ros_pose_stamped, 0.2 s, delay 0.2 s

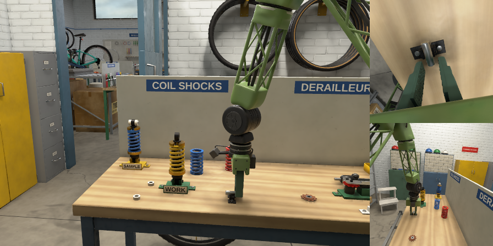R 613 79 16, 0 0 -100, 67 -75 0, 26. Base. Camera 86 773 429, 73 -65 -21, -67 -75 0
pose: {position: {x: 0.6126, y: 0.0785, z: 0.0162}, orientation: {x: 0.934, y: 0.357, z: -0.001, w: 0.001}}
gripper: {position: 0.0263}
base: {forward: 0.0000, left: 0.0000, turn_left: 0.000}

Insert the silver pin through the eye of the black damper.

pose: {position: {x: 0.6131, y: 0.0782, z: 0.0068}, orientation: {x: 0.934, y: 0.357, z: -0.001, w: 0.001}}
base: {forward: 0.0001, left: 0.0001, turn_left: 0.000}
